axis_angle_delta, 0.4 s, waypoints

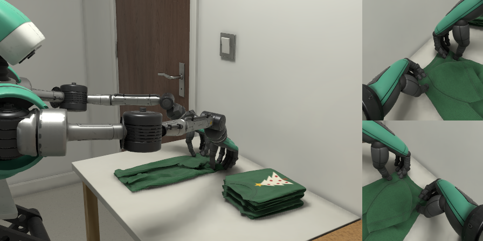R 723 -54 19, -9 17 -98, 95 32 -3, 20, tips 15 28 125, 21 62 126, 4 64 125, -13 64 121, -28 66 109. L 722 62 19, -5 -18 -98, -95 32 -1, 19, tips 15 -30 124, 21 -64 125, 4 -64 125, -13 -65 122, -27 -66 109. Base. Camera -27 -1136 593, 47 83 -30, 87 -49 1

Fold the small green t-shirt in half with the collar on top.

right position: -0.4 0.0 -0.2; rotation: -0.30 0.92 0.24 0.2; gripper: 0.3; thumb: 0.0 0.8 -0.1; index: 0.0 -1.1 -0.1; middle: 0.0 -0.7 0.0; ring: 0.0 -0.8 0.0; little: 0.0 -1.0 0.0
left position: -0.4 0.0 -0.4; rotation: -0.29 0.66 0.69 0.7; gripper: 0.5; thumb: 0.0 -0.8 0.1; index: 0.0 0.8 0.0; middle: 0.0 0.6 0.1; ring: 0.0 0.8 0.0; little: 0.0 0.9 0.0
base: 0.0 0.0 0.0
